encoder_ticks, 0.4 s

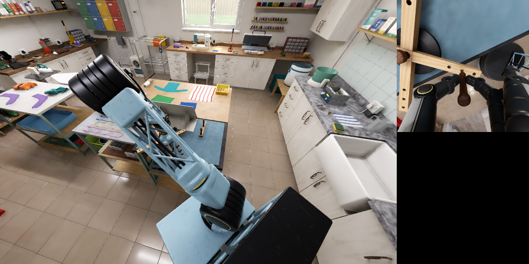R joints -28 43 -37 120 45 34 127, 607 -31 131, -3 -2 -100, -98 -19 4, 8, tips 0 -17 175, 30 102 174, 0 14 178, -30 100 175. Torso joints 655. Base. Camera 3 156 946, 54 -42 -73, -61 -79 0
1734,2538,1623,3410,2559,2438,3496,8,0,-17,175,30,102,174,0,14,178,-30,100,175,655,0,0,2048

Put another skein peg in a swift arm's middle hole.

1745,2541,1633,3409,2567,2437,3487,0,0,-7,171,30,108,169,0,-3,170,-30,100,175,655,0,0,2048
